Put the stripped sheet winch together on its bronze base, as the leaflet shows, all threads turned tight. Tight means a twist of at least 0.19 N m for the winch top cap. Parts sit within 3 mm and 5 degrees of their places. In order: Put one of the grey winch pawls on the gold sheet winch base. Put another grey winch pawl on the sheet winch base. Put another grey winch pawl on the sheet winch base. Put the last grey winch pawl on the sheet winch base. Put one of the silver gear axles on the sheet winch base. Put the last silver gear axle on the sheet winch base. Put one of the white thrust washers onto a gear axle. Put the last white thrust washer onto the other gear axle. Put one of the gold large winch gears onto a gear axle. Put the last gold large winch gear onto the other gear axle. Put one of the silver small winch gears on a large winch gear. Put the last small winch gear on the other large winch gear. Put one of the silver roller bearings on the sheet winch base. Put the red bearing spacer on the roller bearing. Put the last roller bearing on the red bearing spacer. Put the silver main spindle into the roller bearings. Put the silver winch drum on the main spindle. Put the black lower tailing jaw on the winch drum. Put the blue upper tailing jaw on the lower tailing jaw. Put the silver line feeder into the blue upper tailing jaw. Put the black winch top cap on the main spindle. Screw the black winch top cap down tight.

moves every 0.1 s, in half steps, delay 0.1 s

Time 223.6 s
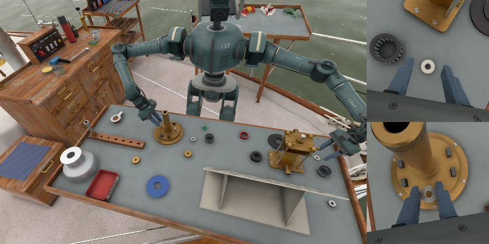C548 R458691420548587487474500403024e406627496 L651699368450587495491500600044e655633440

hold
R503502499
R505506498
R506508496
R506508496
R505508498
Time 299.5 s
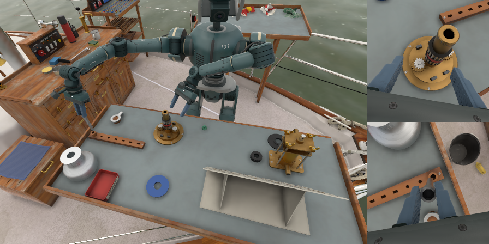C548 R368662412489597477409500543023e408616491 L484672421450574455433500575075e571596417

R597458503 L605508450501464498517e565494490
R601464503 L605510445501462498500e566500493
R601466503 L604510444501462498514e567500495
R601468503 L604510444501462498500e568502498
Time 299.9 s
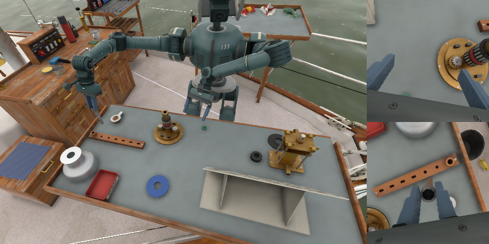C548 R386652413488597477409499543023e407612498 L506673412463575445417500555101e585595415

R601468503 L604510444501462498500e570504499
R604468502 L604510444501462498500e571506502
R603468504 L604510444500462500500e571508506
R603468504e511472487 L603510446500464500500e569508510
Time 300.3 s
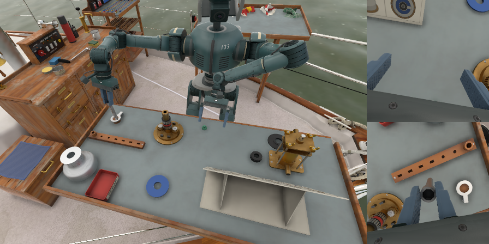C548 R408646414488597477410499543023e408610499 L528676400480576438405500530110e600596415

R603470504e513470482 L604510449501464498500e571514510
R601470503e516470477 L602508448501464498500e578534510
R602470501e519470471 L602510448500462500500e584552510
R602470501e522466469 L602512448500462500500e580552515
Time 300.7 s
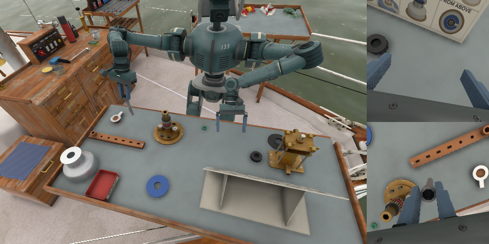C548 R429639415488597477410499543023e410604496 L549678389497576435400500504110e616600417

R603470504e526464466 L597510452500464500500e569544519
R603472504e529464463 L588508457501468498500e557540519
R598478504e532466462 L564506469501478498500
R594488504e534468463 L530504484500490500500
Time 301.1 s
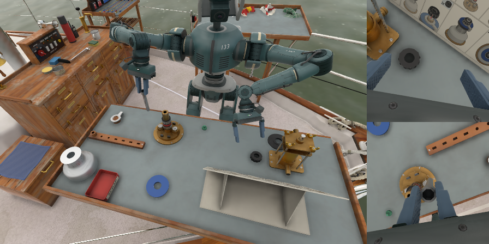C548 R451633415488597477409499542023e416596488 L569680378513577437402500479110e631610420

R576504504e527480469 L506500496
R550522502e515492478
R527526500
hold
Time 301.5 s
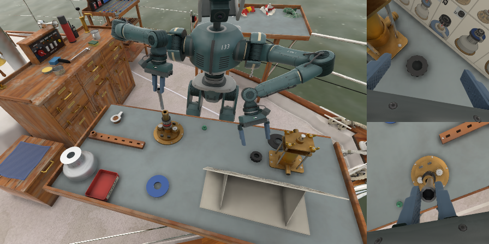C548 R467634416488597477409499542023e421592482 L574680376516577438403500474110e634611421

hold
hold
R500500500
R499504502
R499508502
